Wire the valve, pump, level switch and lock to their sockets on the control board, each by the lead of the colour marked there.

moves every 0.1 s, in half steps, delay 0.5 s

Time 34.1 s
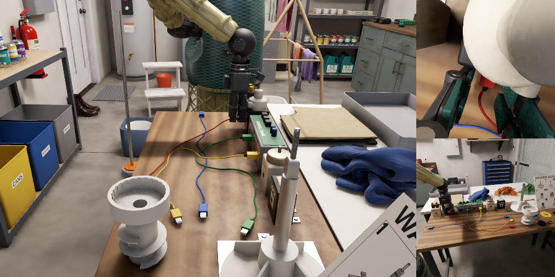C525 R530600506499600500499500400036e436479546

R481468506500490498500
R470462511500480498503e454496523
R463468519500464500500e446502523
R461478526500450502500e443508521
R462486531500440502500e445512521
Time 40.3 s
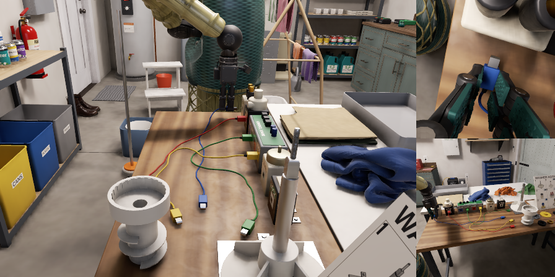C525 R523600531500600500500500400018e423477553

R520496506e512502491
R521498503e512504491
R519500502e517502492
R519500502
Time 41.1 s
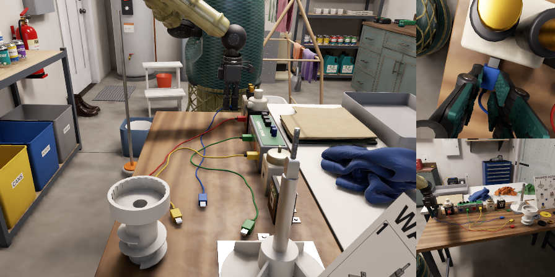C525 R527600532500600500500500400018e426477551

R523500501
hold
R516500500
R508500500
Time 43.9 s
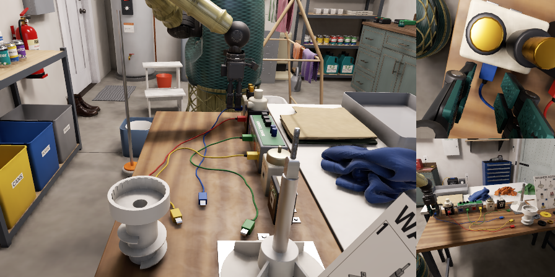C525 R528596531500600500499500400036e428476552

R475476385498544500500e514506489
R477478384498544500500e519508485
R479480384498544500500e525510482
R479484384498544500500e532514478
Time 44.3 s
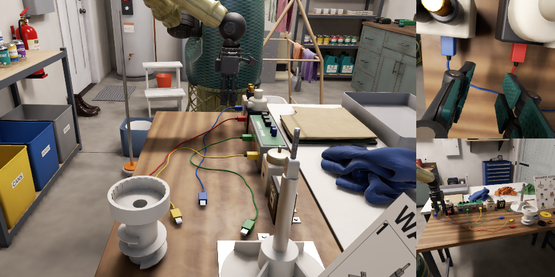C525 R523589514500600501477501403039e424475554

R477492382498544500500e537518473
R477502382498544500500e540524470
R477512384498544500500e545534465
R480518386498542500500e549540462
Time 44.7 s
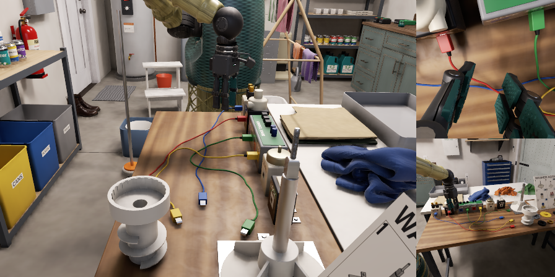C525 R518584489500600501447501415039e426477552

R480518398498538500500e547542464
R484516411498534500500e544538469
R485514427498528500500e537534475
R491510443498522500500e532528480
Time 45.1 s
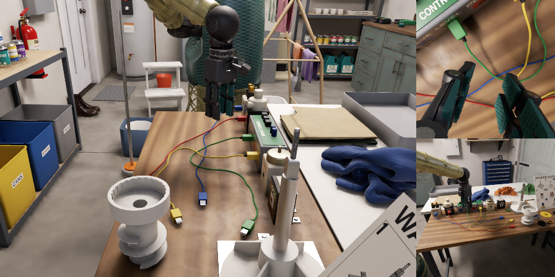C525 R513583464500600501422501437039e433482546

R496506466496512501500e518516490
hold
R500498502498500500500
hold
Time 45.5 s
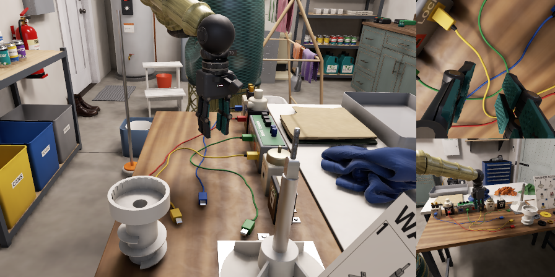C525 R508586443500600501408501461039e443491539

hold
R499500502 B501500500
R497498507 B503500501
R496498511 B505500502
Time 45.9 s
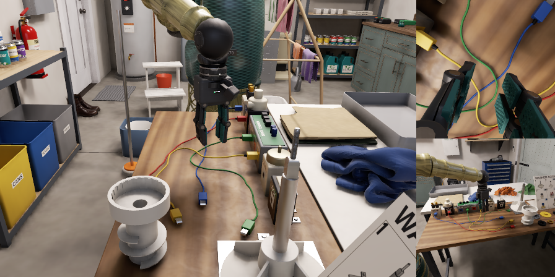C525 R507587437500600500405500468039e447495536

R497502515500502500500 B507500503
R496500519 B509500504
R493498524 B511500505
R488500527 B513500505
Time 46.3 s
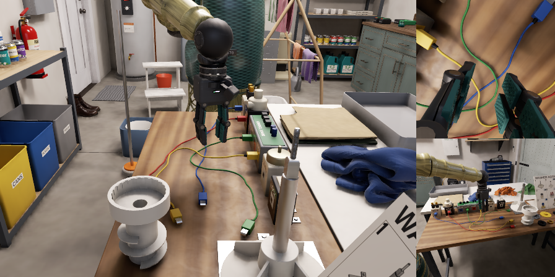C525 R507587437500600500405500468039e447494536

R484502528500502500500 B514500506
R482500530 B515500506
R483498534502502500500e470486514 B516500506
R481498535e466488515 B516500506
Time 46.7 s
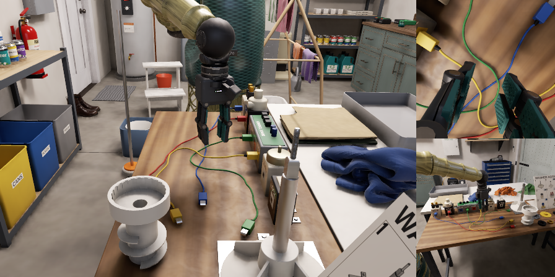C525 R508587437500600500405500468039e446492534

R480500535500502500500e469486517 B516500507
R480500534500502500500e471484518 B516500507
R480498532500504502500e473486517 B515500506
R479498530 B514500506
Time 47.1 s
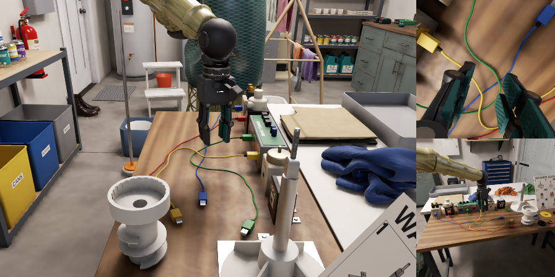C525 R509587437500600499406500467039e443488530

R479500530502502500500 B513500506
R482500526502502500500 B512500505
R484500523500502500500 B511500504
R485498519500502500500 B509500503
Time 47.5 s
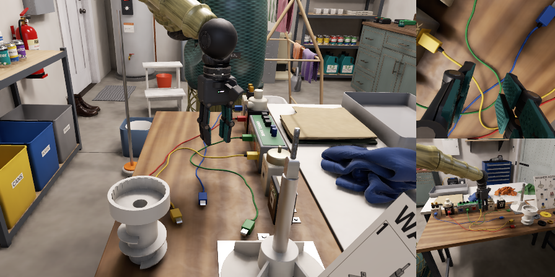C525 R509587437500600500406500467039e439485525

R486498514 B506500503
R489498510500502500500 B504500502
R493498507
R494498503
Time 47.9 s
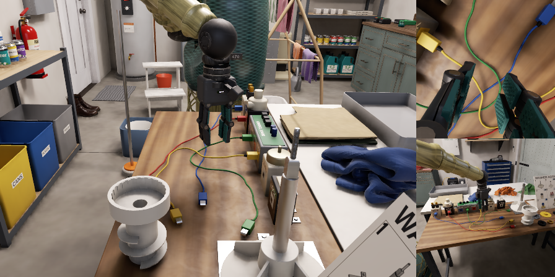C525 R509587437500600500406500467039e436482521

R494500501
hold
hold
hold
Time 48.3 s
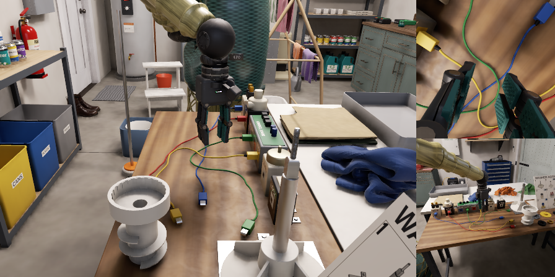C525 R508587438500600500405500468039e435481519

R498500488500504500500
R496504472500510500500
R489508447500516500500
R486510427500522500500e528532473
R483516418500526500500e533542466
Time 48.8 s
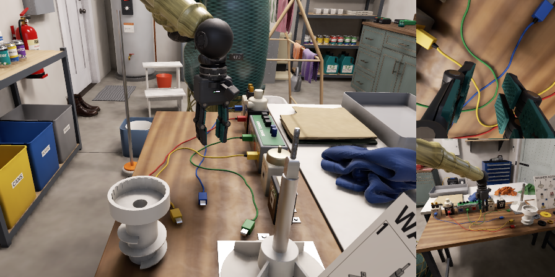C525 R507587438500600500405500468039e434480520

R482522414500526500500e537546466
R486522423498522500500e537544468
R488522439498516500500
R491518459498510500500
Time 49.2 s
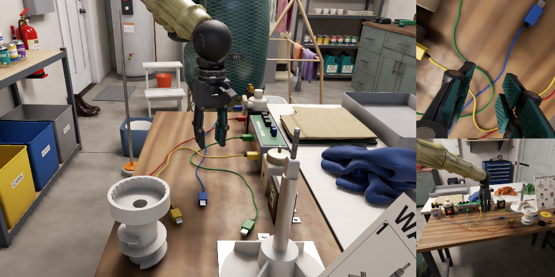C525 R506588432500600500403500474039e436482518

R496512474
R498506488498502500500
hold
hold
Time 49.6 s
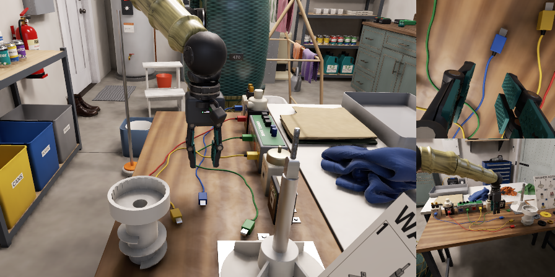C525 R502592414500600501400500492039e444492511

hold
R502508500500500500497
R504518497500500500491
R505532495
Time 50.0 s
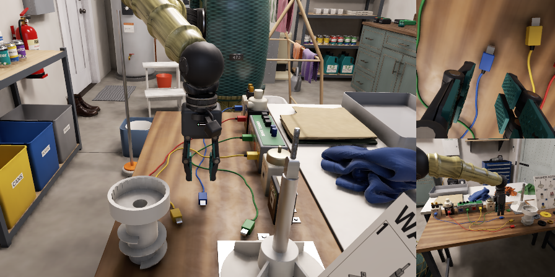C525 R501595408500600500400500496039e447497508

R505540495
R505544495
R504538497
R500528500
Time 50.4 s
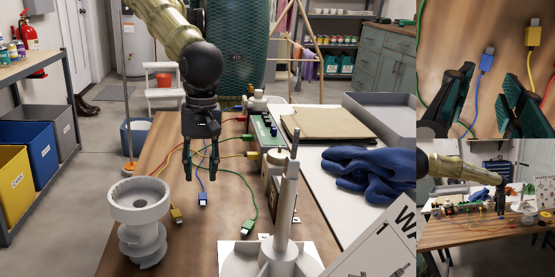C525 R501596408500600500400500497037e447497508

R500516500e495514497
R500506500
hold
hold
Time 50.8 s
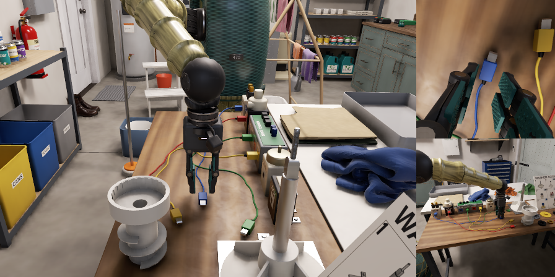C525 R502604406500600500400500497030e450501506

R500498502500500500470
hold
R500500500
hold
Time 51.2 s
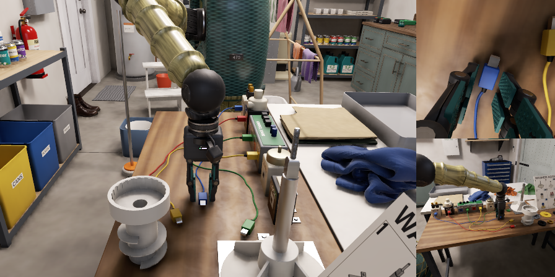C525 R502608406500600500400500497030e450504505

hold
hold
hold
hold
hold
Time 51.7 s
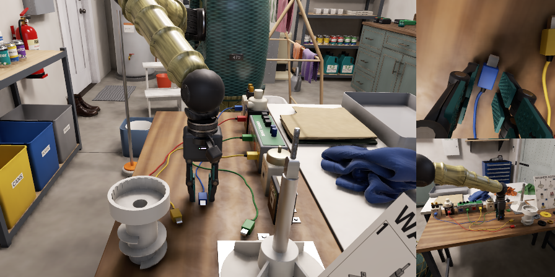C525 R502608406500600500400500497030e449504505

hold
R502488500
R502476502
R504454512500494500500
R504438526500486500500
R509424545500474502500e470446527
R514420563500464502500
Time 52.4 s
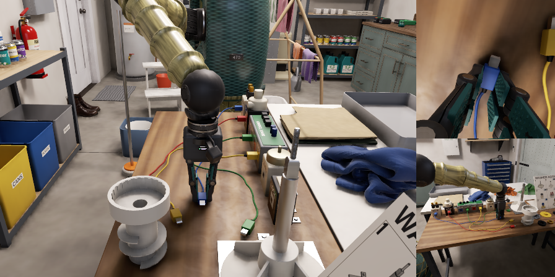C525 R502608406500600500400500497018e449504505

R517424578502454500500
R521434590502448500500
R522456598502444500500e447460539
R523476604502440502500e447474535
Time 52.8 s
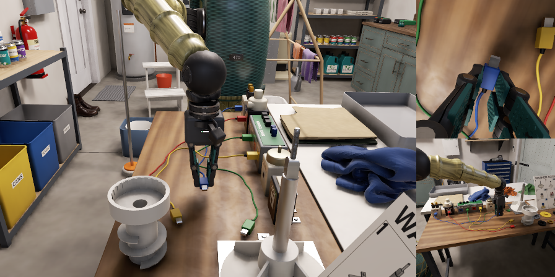C525 R502598410500600499401500490018e448498507

R523492606502436500500e450482532
R523500608502434500500e456486529
R524508612502434500500e459492525
R524516610502436502500e461498520
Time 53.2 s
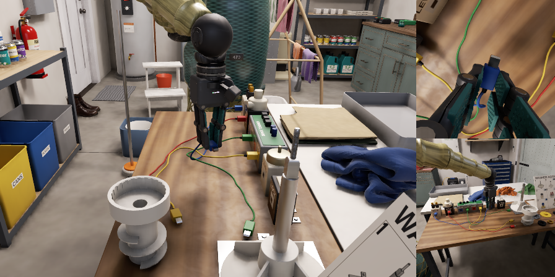C525 R506583427500600499410499456018e438484516

R523532608502438502500e469508511
R525546603502438500500e478514503
R525554591502446500500e487518496
R526554575502456500500e498520490
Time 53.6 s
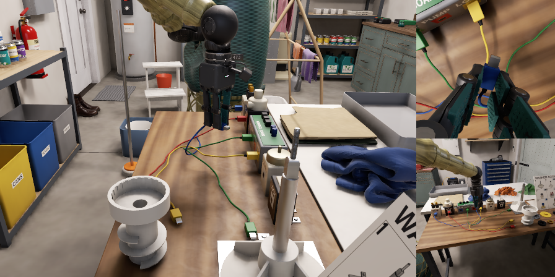C525 R511581449500600499440499420018e428479523

R528548548502470500500e514518484
R526540526502484500500e521514480
R522530511e520512483
R515518504e514508488
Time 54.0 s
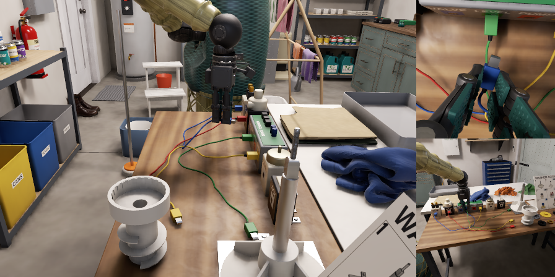C525 R516588472500600499481499402018e421480526

R506508501e507504495
Re502498500
hold
hold
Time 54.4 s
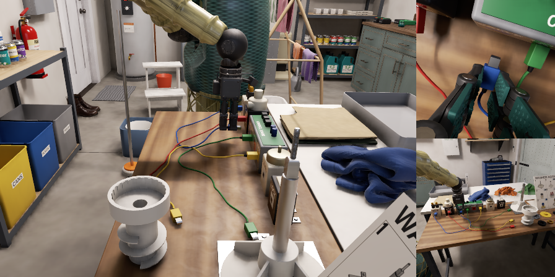C525 R521598481500600500500500400018e423483523

R508498501
R515498504500498500500
R519500505
R521500505e515502492
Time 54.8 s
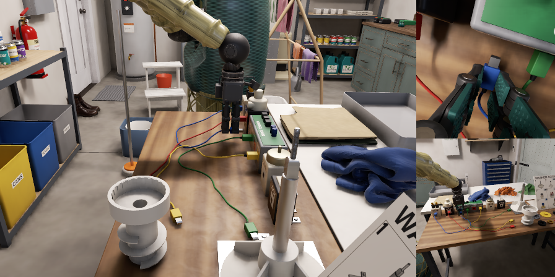C525 R523600481500600500500500400018e425484522

R521498503e515504492
R520498501
R520500501
R522498500
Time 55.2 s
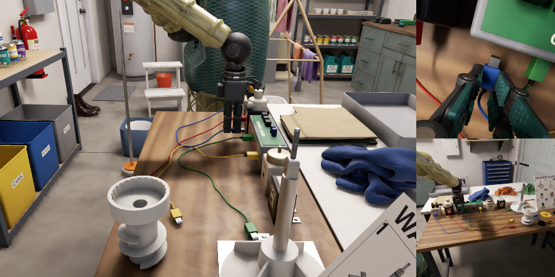C525 R525600482500600500501500400018e427483521

R524500500
R526500500
R524500500
R522500500
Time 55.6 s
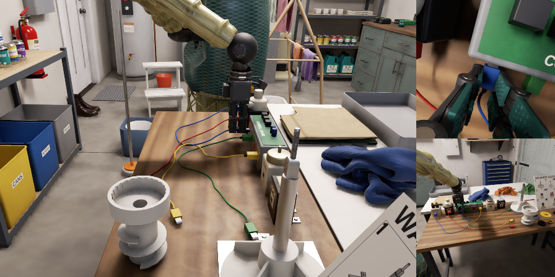C525 R529600482500600500501500400018e430484520

R516500501499498496500
R508500501
R504500501e488508502
R500498500e488508502
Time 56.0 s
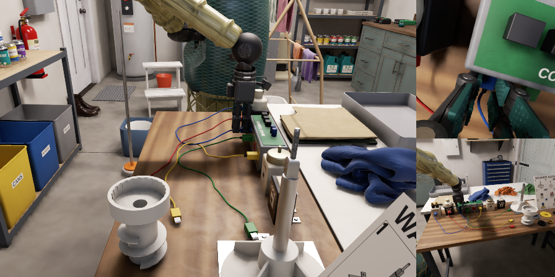C525 R531600482499600500501500400018e434483519

R500498500e492504501
R500498500500500498500e494502501
Re496502501
R498498500
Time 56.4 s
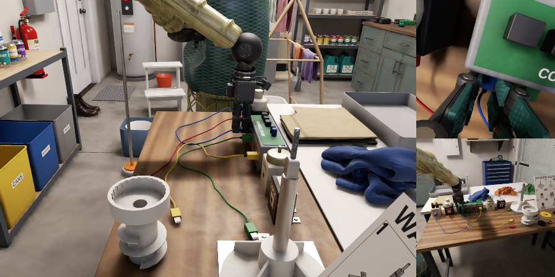C525 R531600482499600500501500400018e434483519

R498498500500500500518
hold
hold
R502500502
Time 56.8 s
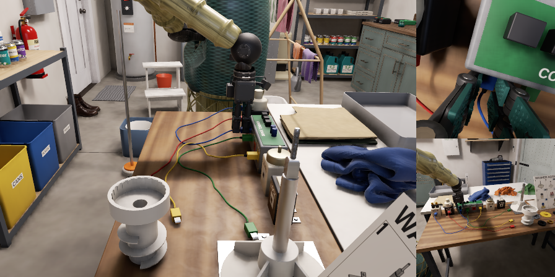C525 R531600482500600500501500400018e432483519

hold
hold
R500500500
hold
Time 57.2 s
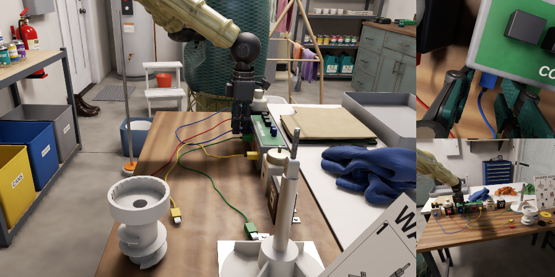C525 R530600482500600500501500400036e432483519

hold
R496490501
R488478498
R476466488500508500500
R465458471500516500500e467492520
R453456445500528500500e465496520
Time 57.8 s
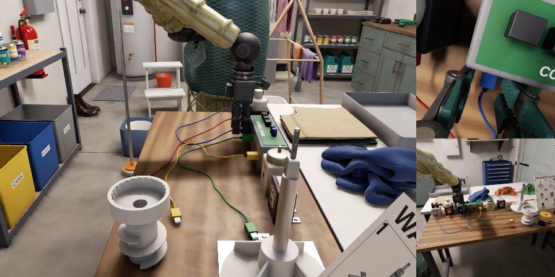C525 R531600482500600500501500400036e432483519

R443462424500540500503e472496517
R437468411500550500500e480498511
R438470405500552500503e485498508
R436472403500554500500e494500503
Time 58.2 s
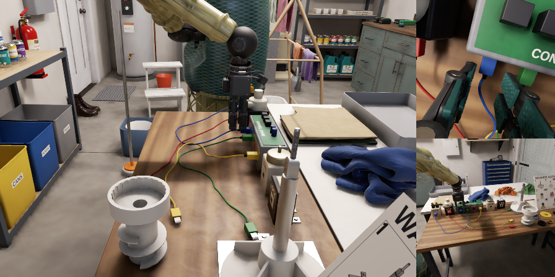C525 R527595480500600500497500400036e429481521

R435474401500554500500e500504498
R436482401498554500500e505508493
R436496403498552502500e512514486
R436510403498552502500e517520479
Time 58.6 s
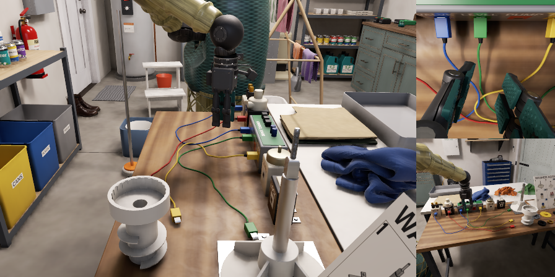C525 R515587464500600500467500406040e423481525

R437520401498554500500e522526474
R437524401498554500500e525534470
R435526401498554500500e529540467
R438526403498552500500e533542464
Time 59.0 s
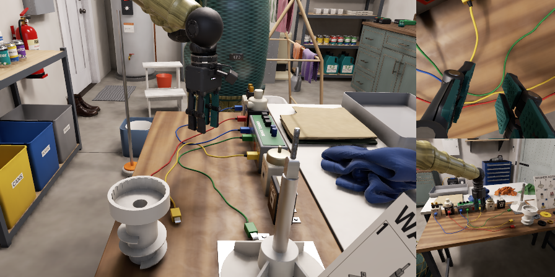C525 R500582442501600500433501426040e422482524

R441528408498548500500e536548462
R451530421498538502500e535550466
R459532434498530502500
R472524454498520500500
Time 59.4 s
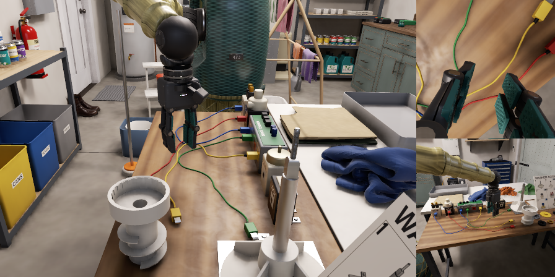C525 R486586421500600501409501458040e426488519

R483516472498510500500
R494508489
hold
hold
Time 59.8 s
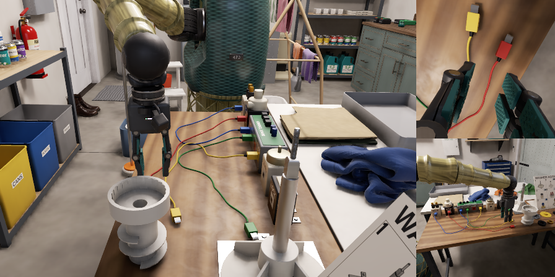C525 R474592403500600501401500489040e433498512

hold
R502506500500500500497
R504518497500500500491
R506532497
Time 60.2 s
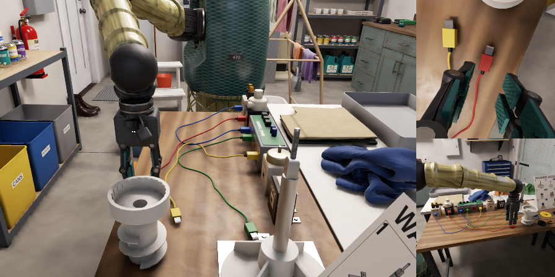C525 R470595397500600500400500496040e437504508

R505540495
R504542497
R504540497
R502528500
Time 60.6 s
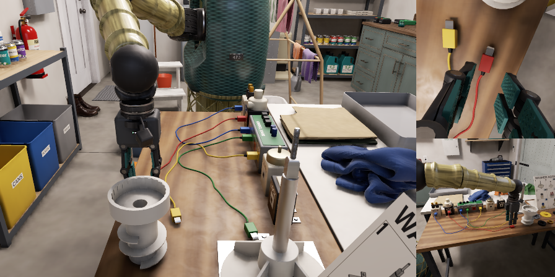C525 R471596397500600500400500496032e437504508

R502516502
R500506502
hold
hold
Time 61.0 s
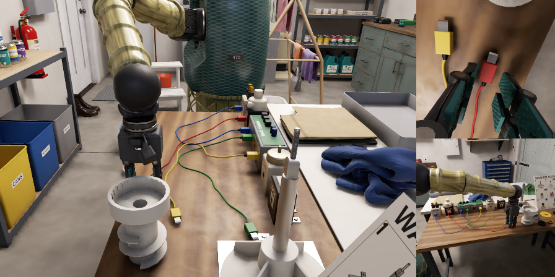C525 R472605396500600500400500496031e439509506

R502498500500500500470
hold
hold
hold
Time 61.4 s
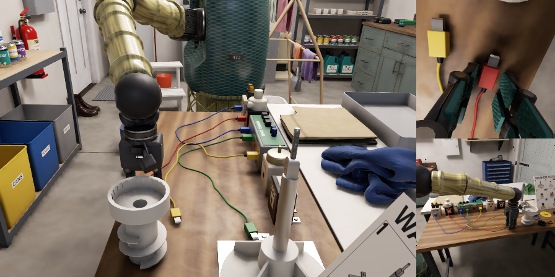C525 R472608396500600500400500496031e440511506

hold
hold
R500488500
R502472502500498500500e493488507
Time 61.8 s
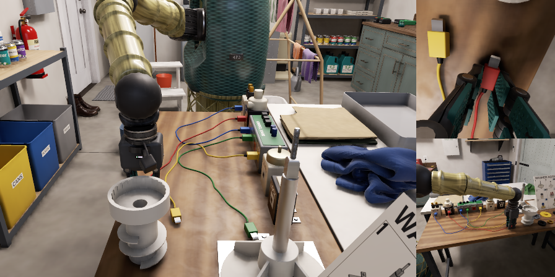C525 R472608396500600500400500496018e440511506

R510448513500492500500e486472512
R520430525500482502500e483456519
R533416543500468502500e480436528
R550416561500454500500e473430535
R560428573500444500500e469438535
R564446581502438500500
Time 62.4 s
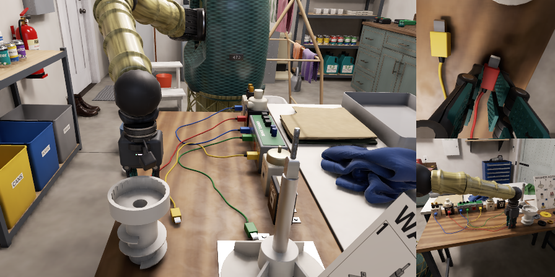C525 R472605396500600500400500496018e439510506

R569470586502434500500
R573488590502432500500
R573502592502430502500e482486515
R573508592502430502500e483494511
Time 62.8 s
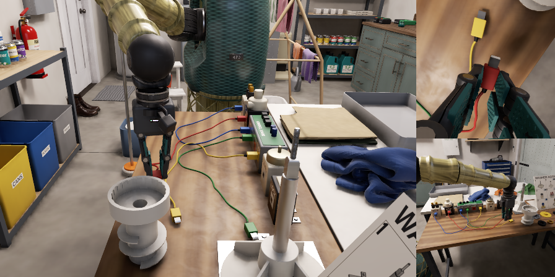C525 R479590405500600499404499474018e434497512

R573524590502430500500e490500504
R573536590502430500500e496506499
R572548582502436500500e505514491
R566554572502446500500e512518486
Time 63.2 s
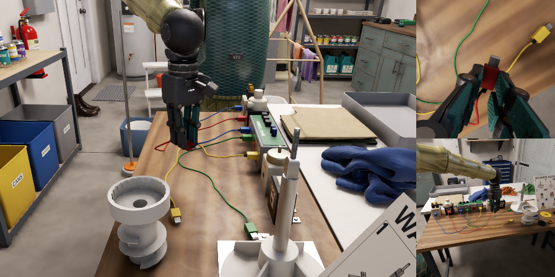C525 R493582422500600499426499432018e429487518

R557554550502462500500e519520481
R545548529502478500500
R530534511
R517520503500498498500
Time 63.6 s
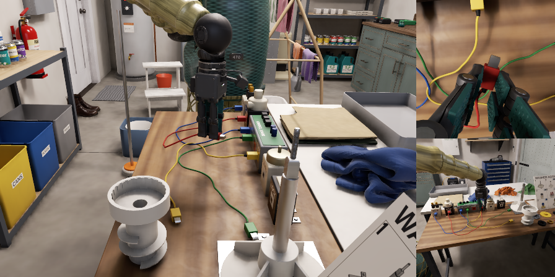C525 R508586442499600499469499405018e427486520

R508508501
hold
hold
hold
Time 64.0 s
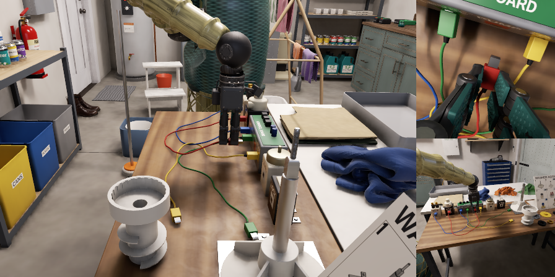C525 R520597453499600500499500400018e431490516

R507498503
R515498504500498500500
R521498503
R521500503
